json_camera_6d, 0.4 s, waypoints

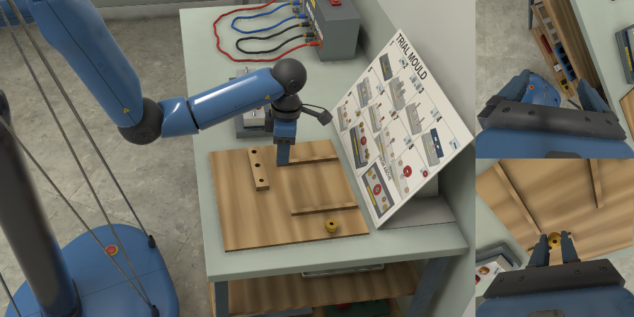R 107 -10 1274, 0 72 69, -9 69 -72, 26. L -378 -276 1504, 42 44 79, 83 18 -53, 94. Base. Camera 968, 0 -72 -69
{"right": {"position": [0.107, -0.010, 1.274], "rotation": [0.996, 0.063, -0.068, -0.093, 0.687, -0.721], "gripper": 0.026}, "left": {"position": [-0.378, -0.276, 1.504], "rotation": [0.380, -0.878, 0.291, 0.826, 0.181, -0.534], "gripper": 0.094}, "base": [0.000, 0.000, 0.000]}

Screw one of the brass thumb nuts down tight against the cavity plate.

{"right": {"position": [0.078, -0.121, 1.360], "rotation": [0.965, -0.183, 0.190, 0.264, 0.670, -0.694], "gripper": 0.000}, "left": {"position": [-0.378, -0.276, 1.503], "rotation": [0.380, -0.878, 0.291, 0.826, 0.180, -0.535], "gripper": 0.094}, "base": [0.000, 0.000, 0.000]}
